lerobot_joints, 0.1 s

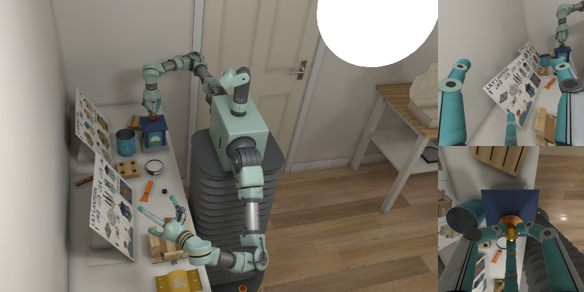R joints 52 89 -47 121 -127 118 21, 323 -458 229, -2 0 -100, -88 48 2, 20, tips 0 -17 146, 16 9 146, -16 10 146. L joints 3 50 31 110 -82 88 -149, 421 342 368, 49 -87 -7, -84 -50 22, 142, tips 0 82 147, 71 -41 147, -71 -41 147. Torso joints 460. Base. Camera 534 1266 1491, -25 -72 -65, -96 26 9
{"right_j1.pos": 52.2, "right_j2.pos": 88.8, "right_j3.pos": -47.1, "right_j4.pos": 121.4, "right_j5.pos": -126.8, "right_j6.pos": 117.8, "right_j7.pos": 21.4, "right_grip.pos": 14, "right_thumb_x.pos": 0.0, "right_thumb_y.pos": -16.9, "right_thumb_z.pos": 145.9, "right_index_x.pos": 15.8, "right_index_y.pos": 8.8, "right_index_z.pos": 145.9, "right_middle_x.pos": -16.1, "right_middle_y.pos": 9.7, "right_middle_z.pos": 146.0, "left_j1.pos": 3.4, "left_j2.pos": 49.6, "left_j3.pos": 31.4, "left_j4.pos": 109.7, "left_j5.pos": -81.8, "left_j6.pos": 87.5, "left_j7.pos": -149.5, "left_grip.pos": 100, "left_thumb_x.pos": 0.0, "left_thumb_y.pos": 82.0, "left_thumb_z.pos": 146.6, "left_index_x.pos": 71.1, "left_index_y.pos": -41.0, "left_index_z.pos": 146.5, "left_middle_x.pos": -71.1, "left_middle_y.pos": -41.0, "left_middle_z.pos": 146.5, "t1.pos": 459.7, "forward.pos": 0.0, "left.pos": 0.0, "turn_left.pos": 0.0}

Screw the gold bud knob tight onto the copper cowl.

{"right_j1.pos": 50.8, "right_j2.pos": 89.6, "right_j3.pos": -46.3, "right_j4.pos": 121.1, "right_j5.pos": -125.1, "right_j6.pos": 115.7, "right_j7.pos": 58.6, "right_grip.pos": 4, "right_thumb_x.pos": 0.0, "right_thumb_y.pos": -5.4, "right_thumb_z.pos": 140.7, "right_index_x.pos": 0.0, "right_index_y.pos": 1.6, "right_index_z.pos": 137.1, "right_middle_x.pos": -1.2, "right_middle_y.pos": 0.7, "right_middle_z.pos": 137.9, "left_j1.pos": 3.4, "left_j2.pos": 49.7, "left_j3.pos": 31.3, "left_j4.pos": 109.7, "left_j5.pos": -81.8, "left_j6.pos": 87.5, "left_j7.pos": -149.5, "left_grip.pos": 100, "left_thumb_x.pos": 0.0, "left_thumb_y.pos": 82.0, "left_thumb_z.pos": 146.6, "left_index_x.pos": 71.1, "left_index_y.pos": -41.0, "left_index_z.pos": 146.5, "left_middle_x.pos": -71.1, "left_middle_y.pos": -41.1, "left_middle_z.pos": 146.5, "t1.pos": 459.7, "forward.pos": 0.0, "left.pos": 0.0, "turn_left.pos": 0.0}
